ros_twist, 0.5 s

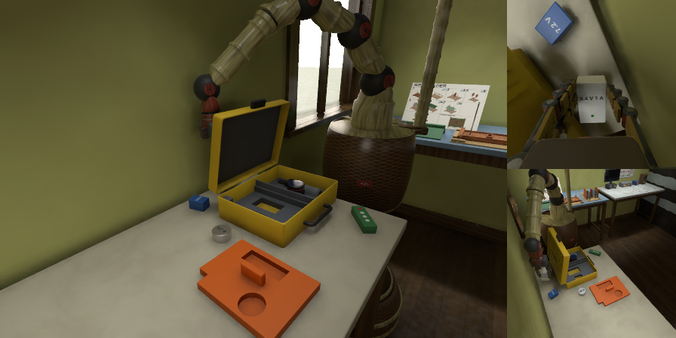R 483 -483 93, -7 8 -99, -70 -72 0, 51. Base. Camera 1261 -68 454, -86 -33 -38, -35 94 -2

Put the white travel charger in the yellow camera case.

twist: {linear: {x: 0.006, y: -0.011, z: 0.211}, angular: {x: 0.01, y: -0.01, z: 0.36}}
gripper: {position: 0.042}
cmd_vel: {linear: {x: 0.000, y: 0.000}, angular: {z: 0.000}}
